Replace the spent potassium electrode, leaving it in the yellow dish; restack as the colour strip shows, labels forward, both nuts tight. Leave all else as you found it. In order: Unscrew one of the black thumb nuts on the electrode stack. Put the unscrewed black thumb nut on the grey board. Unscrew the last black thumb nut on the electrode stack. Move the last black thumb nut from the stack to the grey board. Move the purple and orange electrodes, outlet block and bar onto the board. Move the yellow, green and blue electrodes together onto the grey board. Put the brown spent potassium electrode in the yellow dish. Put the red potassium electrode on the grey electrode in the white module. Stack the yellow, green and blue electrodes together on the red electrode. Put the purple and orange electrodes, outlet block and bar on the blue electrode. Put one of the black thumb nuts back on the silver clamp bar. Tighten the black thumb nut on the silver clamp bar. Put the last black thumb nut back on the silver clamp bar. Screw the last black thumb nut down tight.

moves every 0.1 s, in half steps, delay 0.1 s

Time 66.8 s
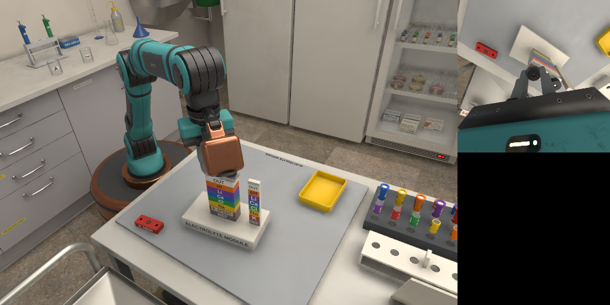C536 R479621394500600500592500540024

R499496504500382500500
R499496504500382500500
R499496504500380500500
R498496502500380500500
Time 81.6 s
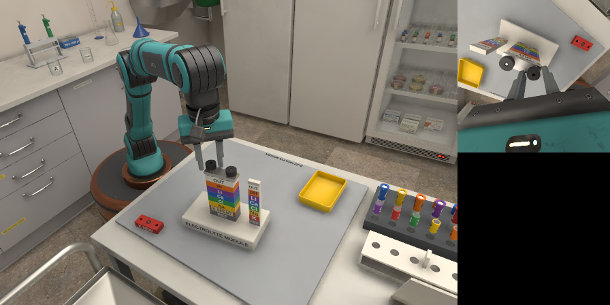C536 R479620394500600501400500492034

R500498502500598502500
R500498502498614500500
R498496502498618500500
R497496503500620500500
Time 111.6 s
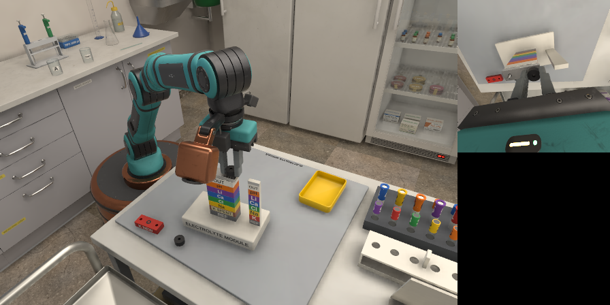C536 R490621389500600500595500469024

R500496500500386500500
R500496500500384500500
R500496500500384500500
R500496502500384500500
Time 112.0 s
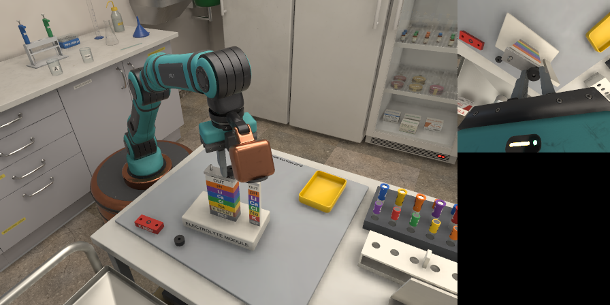C536 R490621389500600500590500543024

R500496502500386500500
R500496502500386500500
R500496502500386500500
R500496502500384500500
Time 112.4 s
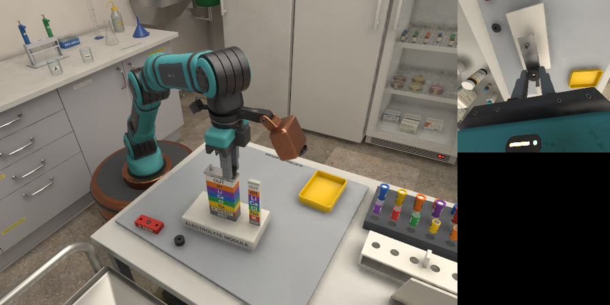C536 R490621389500600500525500597024

R500496502500384500500
R500496502500386500500
R500496502500386500500
R500496502500386500500
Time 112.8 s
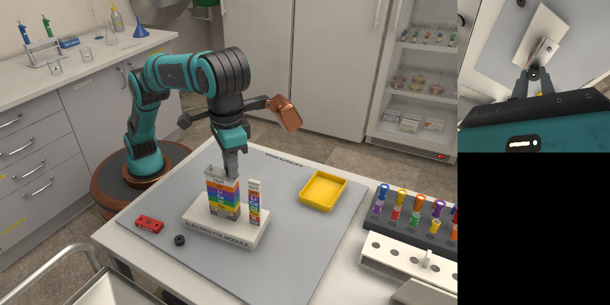C536 R490621388500600500460500591024

R500496502500384500500
R500496502500384500500
R500496502500384500500
R501496504500392500500
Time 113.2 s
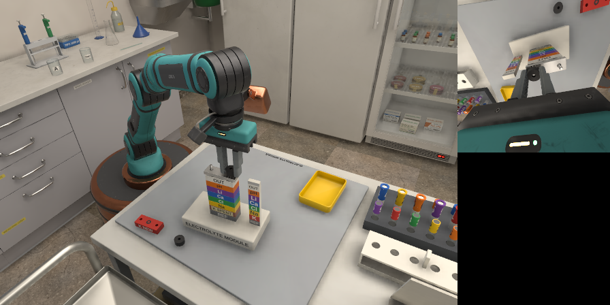C536 R490621388500600501407500537024

R501496504500428500500
hold
hold
hold
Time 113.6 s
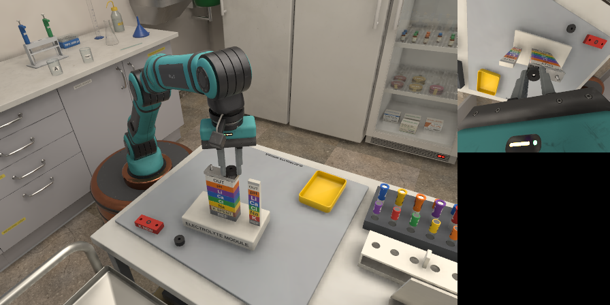C536 R490621388500600500400500496024

R500496502500518498510
R500496502500540498500
R498496502500574500500
R498498502500602500500
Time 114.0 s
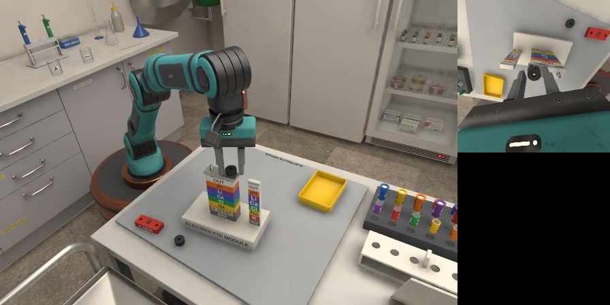C536 R491621388500600500401500513034

R498498502500618500500
R498496502500622500500
R498496502500622500500
R498498502498624500500
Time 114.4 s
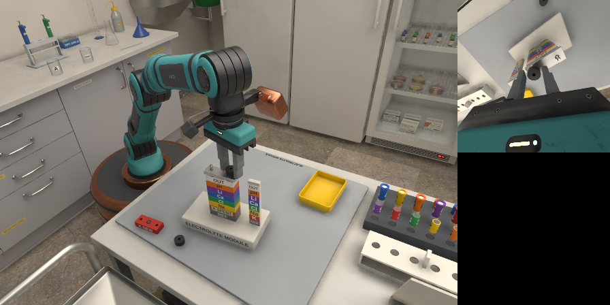C536 R491621388500600501438499579034

R498498502498624500500
R498496502498622500500
R498498502500622498500
R498498502500622498500
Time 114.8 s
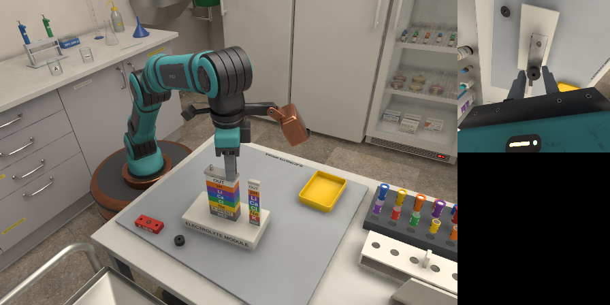C536 R491621388499600500516500599034

R497496503498622500500
R498498502498622500500
R500498502498622500500
R498496502500622500500
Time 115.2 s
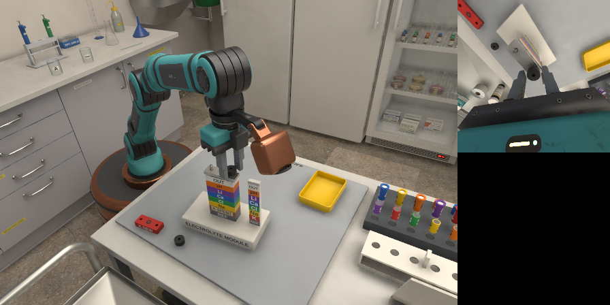C536 R491621388500600500583500556034

R498498502500622500500
R498500502500622500500
R498498502500624500500
R498496502500624502500
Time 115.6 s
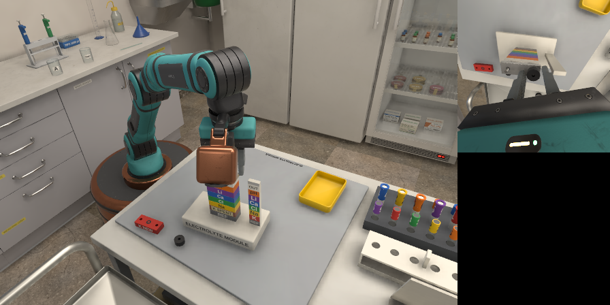C536 R491621389501600500597499478034

R498498500500622502500
R498498502500614502500
R498498502500576500500
R498498502500534500500
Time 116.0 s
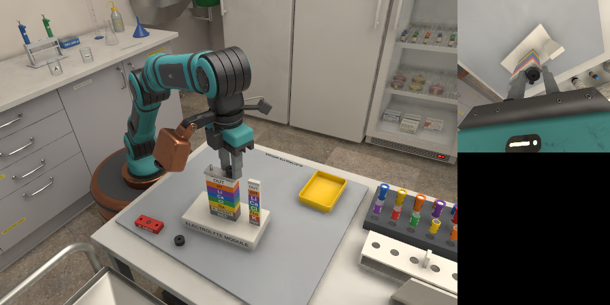C536 R490621388500600500553500415034

hold
R498498502
hold
R498496502500490500467
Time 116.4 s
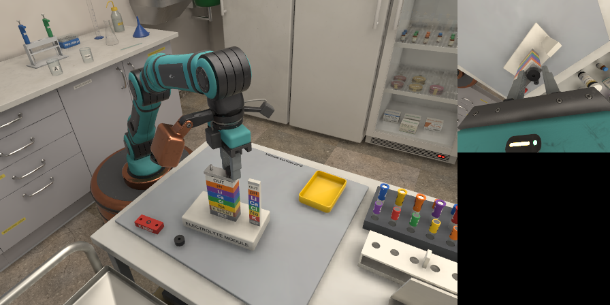C536 R491621388500600500547500412034

R498496502500474500500
R498498502500446500500
R498498502500412500500
R498498502500388500500
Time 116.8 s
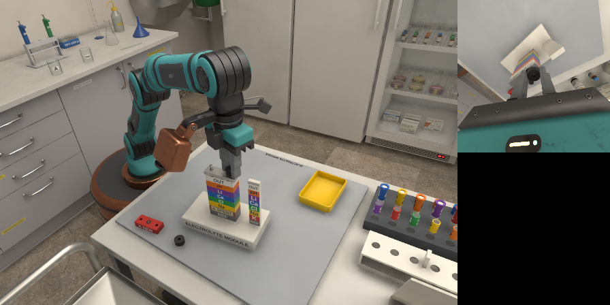C536 R491621389500600500567500425025

R498498502500378500500
R500498502500378500500
R500498502500378500500
R500496502500378500500
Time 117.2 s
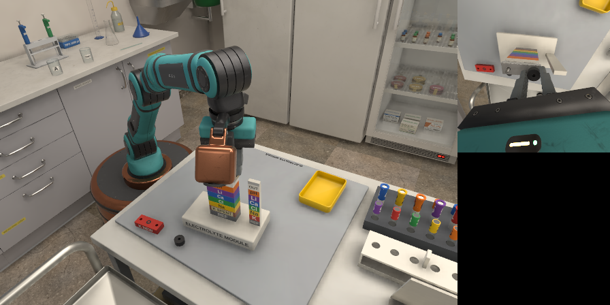C536 R490621389500600500600500496025

R500496502500378500500
R500496502500378500500
R500496502500376500500
R500496502500376500500
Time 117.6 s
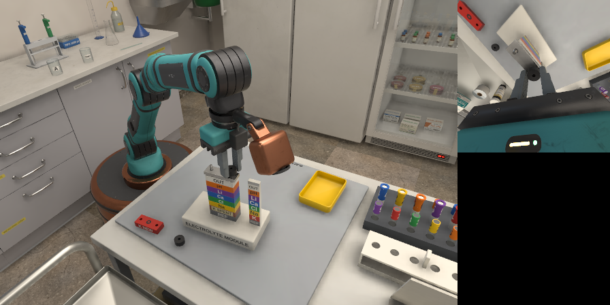C536 R490621389500600500571500570025

R500496502500378500500
R500496502500378500500
R500496502500378500500
R500496502500376500500
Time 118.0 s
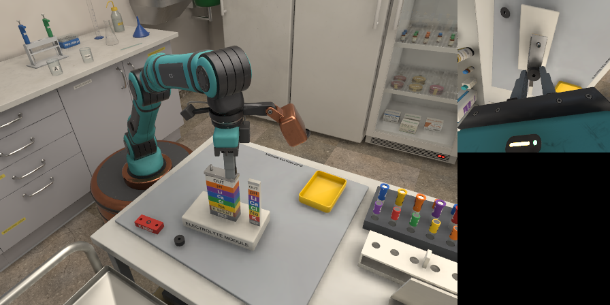C536 R490621388500600500497500600025

R500496502500378500500
R500496502502378500500
R500496502502378500500
R501496504500376500500
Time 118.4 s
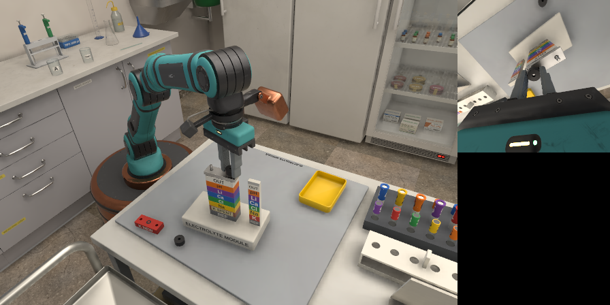C536 R490621388500600500425500566025

R501496504500376500500
R501496504502402500500
R501496504502446500500
hold
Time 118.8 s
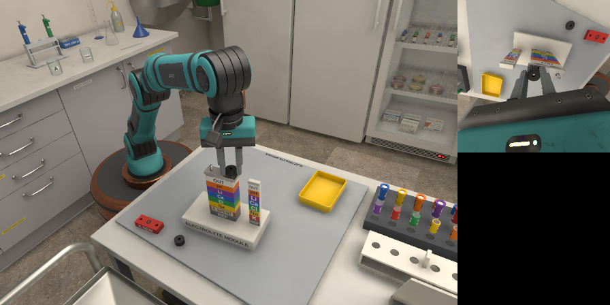C536 R490621388500600500400500500025

R501496504500498500500
hold
R501496504500504500510
R501496504500518500508
R498496502500540500500
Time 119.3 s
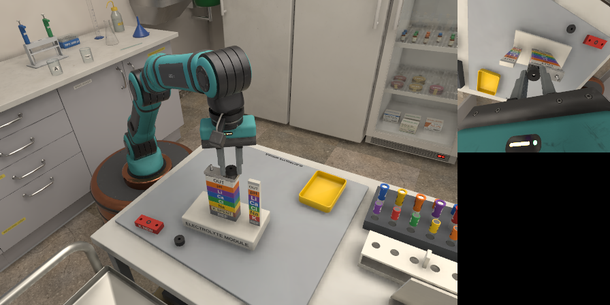C536 R491620388500600500400500497033

R498498500500572500500
R498498502500600500500
R498498502500616500500
R497496503500622498500
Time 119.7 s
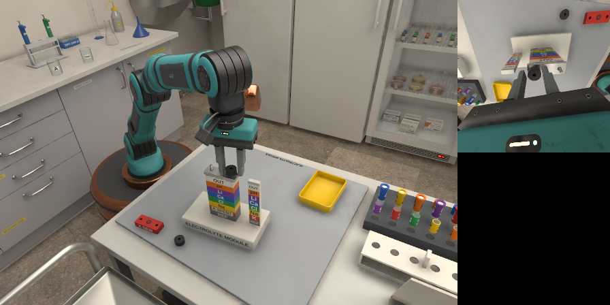C536 R491621388500600500408500538033

R497496503500622498500
R498496502500622500500
R498498502500622500500
R500500500498622500500
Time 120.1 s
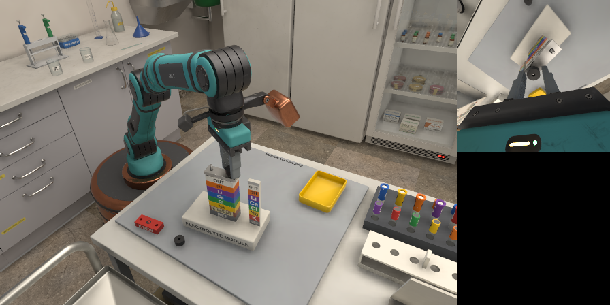C536 R490620389500600501464499593033

R497496503498620500500
R498496502498620500500
R498498502500620500500
R498498502500622500500
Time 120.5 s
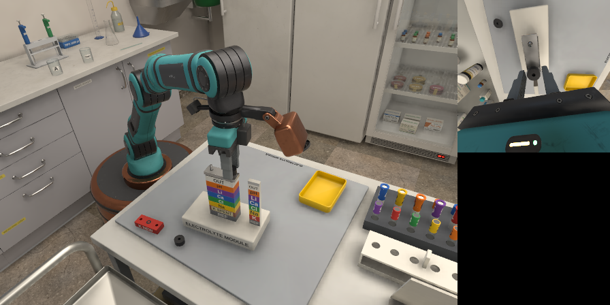C536 R490620388500600500543500590033

R498498502498622500500
R498496502498622500500
R498496502498620500500
R498498502500620500500
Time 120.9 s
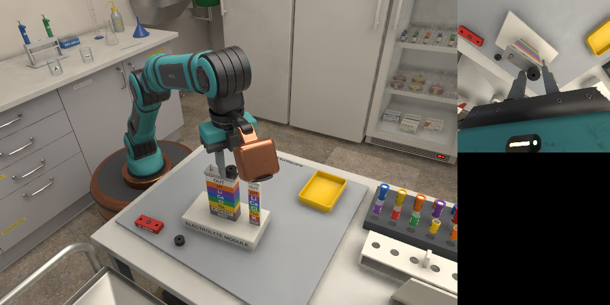C536 R491620389500600500595500530033

R498498502500620500500
R498498502500622500500
R498498502500622502500
R500498502500614502500
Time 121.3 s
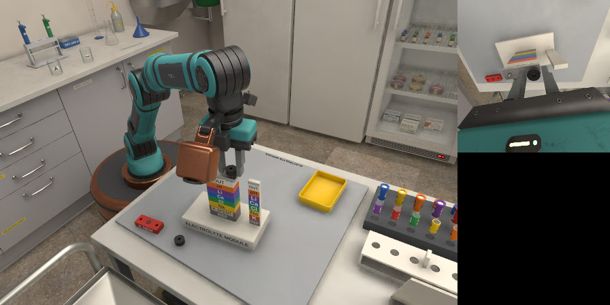C536 R490620389501600500588499452033

R500500502500576502500
R498498502500534500500
hold
hold
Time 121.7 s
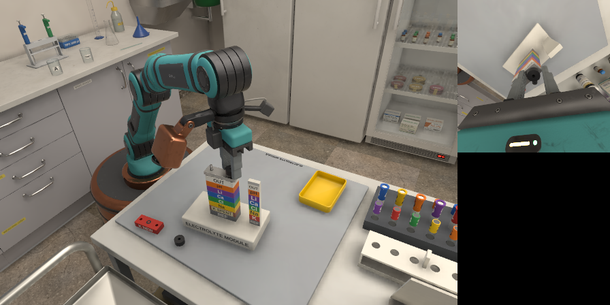C536 R491621389500600500550500413033

hold
R498498502500482500467
R498498502500460500500
R498496502500426500500
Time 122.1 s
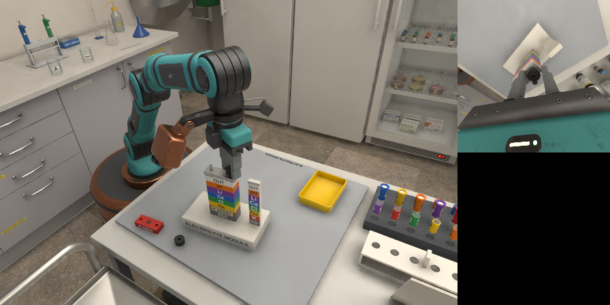C536 R491621389500600500553500415025

R498496502500400500500
R498496502500382500500
R500496502500378500500
R500496502500378500500
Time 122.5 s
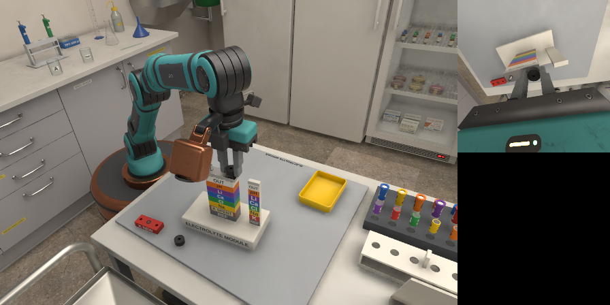C536 R490621389500600500592500460024

R500496500500380498500
R500496500500380498500
R500496500500378498500
R500496502500378498500
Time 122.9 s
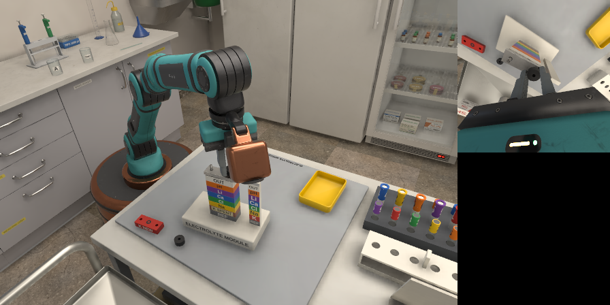C536 R490621389499600500588500548024

R500496502500378498500
R500496502500380498500
R500496502502380498500
R500496502502378500500
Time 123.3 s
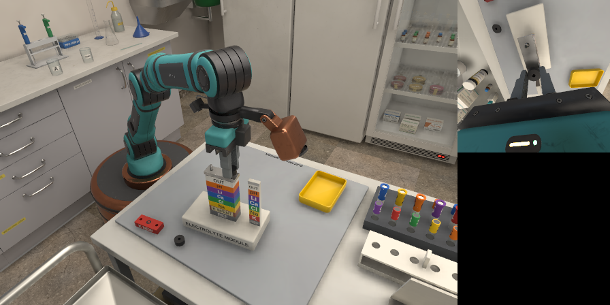C536 R490620389500600500535500594024

R500496502502378500500
R500496502502378500500
R500496502502380500500
R500496502502378500500
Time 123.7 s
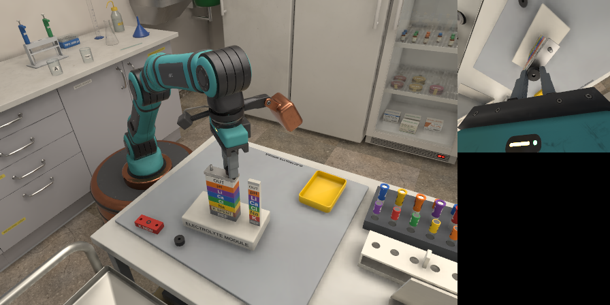C536 R490620388500600500456500590024

R500496502502378500500
R501496504500378500500
R501496504500386500500
R501496504500424500500
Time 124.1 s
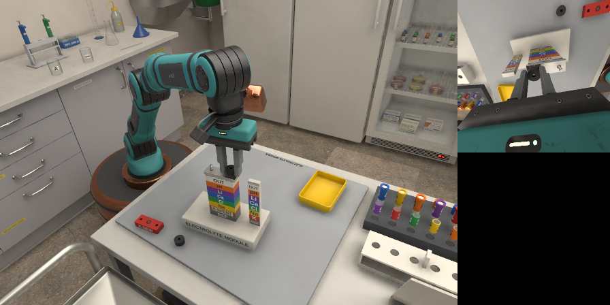C536 R490620388500600500404500530024

hold
hold
R500496502500500500500
hold
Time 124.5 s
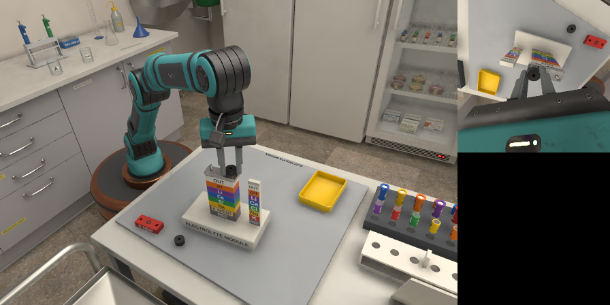C536 R490620388500600500400500496024

hold
R501496504500518500510
R501496504500540500509
R498496502500570500500
R498498500500594500500
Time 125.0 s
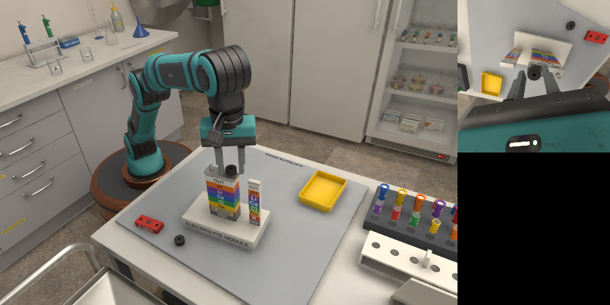C536 R491620389500600500400500507033

R498498502500610500500
R498498502500612500500
R498498502500612500500
R497496503500612498500
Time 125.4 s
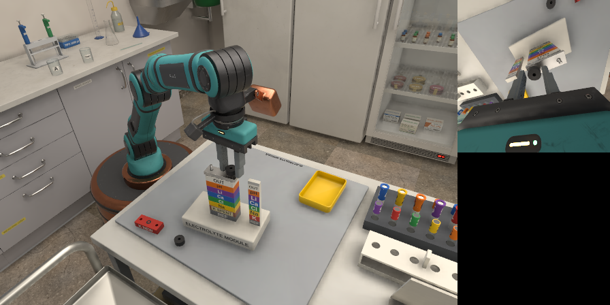C536 R491620389500600500427500568033

R498498502500612498500
R497496503500612500500
R498498502500612500500
R498498502498612500500
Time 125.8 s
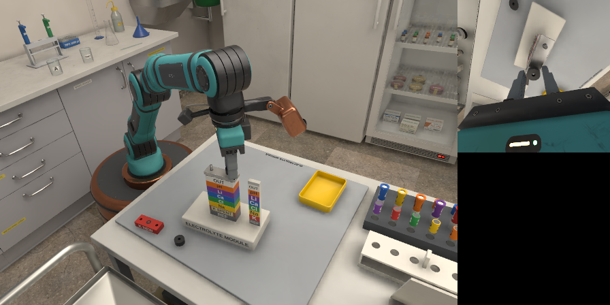C536 R491620389500600501493499600033

R498496502498612500500
R498496502498612500500
R500498500500612500500
R498498502500612500500
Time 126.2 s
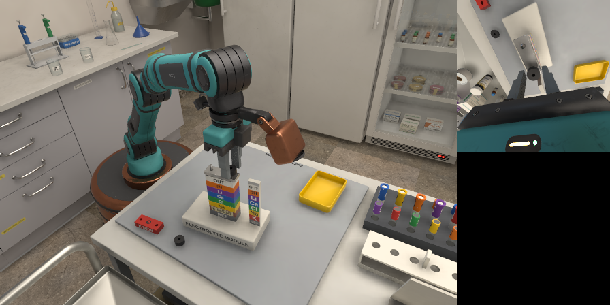C536 R491620388500600500563500578033

R498498502498612500500
R498498502498606500500
R498496502498570500500
R498498502500532500500
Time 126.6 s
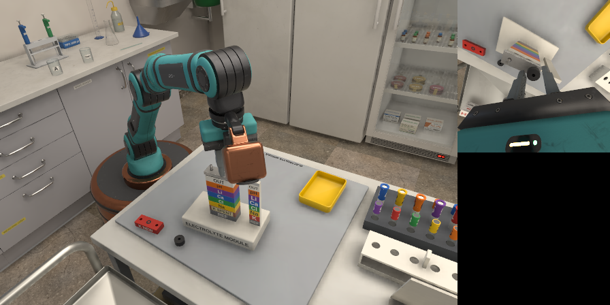C536 R491620388500600500599500515033

hold
hold
hold
R498498502500482500467
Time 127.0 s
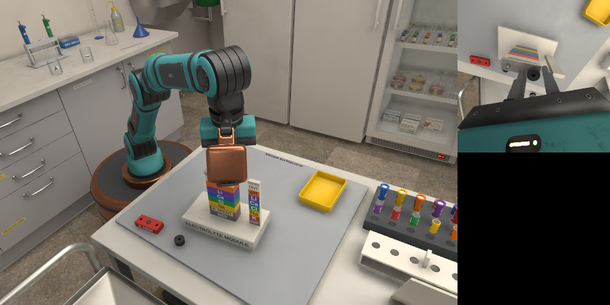C536 R491620389500600500600500501033

R498496502500460500500
R500496502500432500500
R500496502500410500500
R500496502500396500500
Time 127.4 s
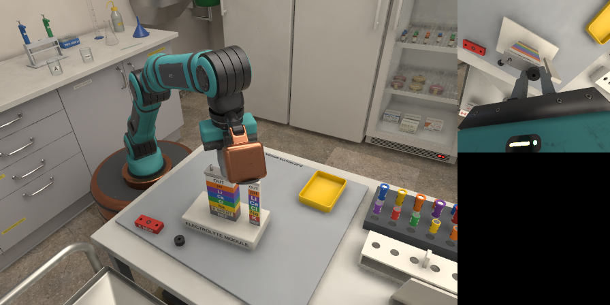C536 R490620388500600500592500539024

R500496502500392500500
R500496502500392498500
R500496502500394498500
R500494502500394500500
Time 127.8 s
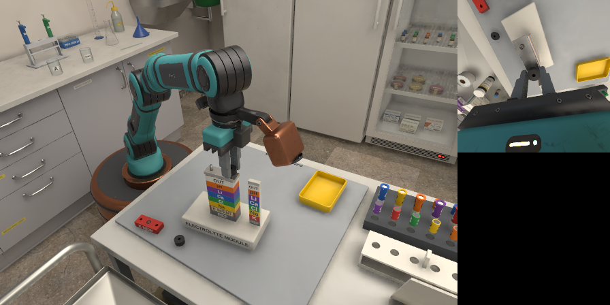C536 R490620388500600500552500586024

R500494502500394500500
R500494502500392498500
R500494502502392498500
R500494502502392500500
